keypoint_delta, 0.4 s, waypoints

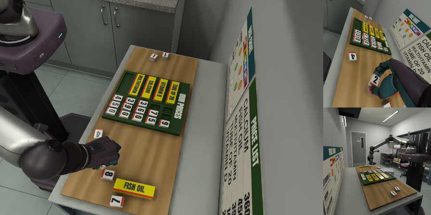R -128 608 261, 0 100 0, 70 1 72, 31, tips 15 24 124, 24 69 126, 7 69 125, -10 41 57, -21 40 52. Base. Camera 682, 6 79 61, 100 -7 0

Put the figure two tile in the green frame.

R568500611502500526499499476t502520495i499490498m500490497r499502499l500502498 B500500500
